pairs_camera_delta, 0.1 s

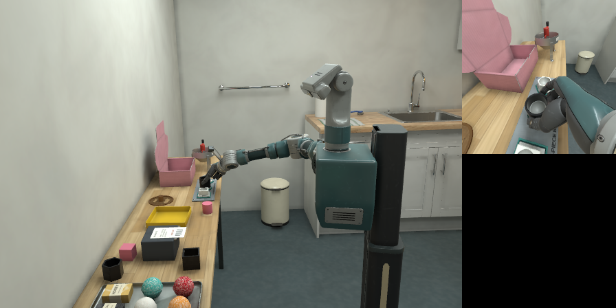R -130 129 1889, -64 72 26, 7 -28 96, 34, tips 17 13 125, 15 79 126, 6 45 62, -10 43 56, -22 42 51. Base. Camera 1501, -4 -96 -27

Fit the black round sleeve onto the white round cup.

position x=+0 y=+0 z=+0 rotation rx=+0.0 ry=+0.1 rz=-0.1 grip=+2 thumb thumb_x=+0 thumb_y=-2 thumb_z=+0 index index_x=+0 index_y=+2 index_z=+0 middle middle_x=+0 middle_y=-1 middle_z=+1 ring ring_x=+0 ring_y=+0 ring_z=+0 little little_x=+0 little_y=+0 little_z=+0 | base forward=+0 left=+0 turn_left=+0.0
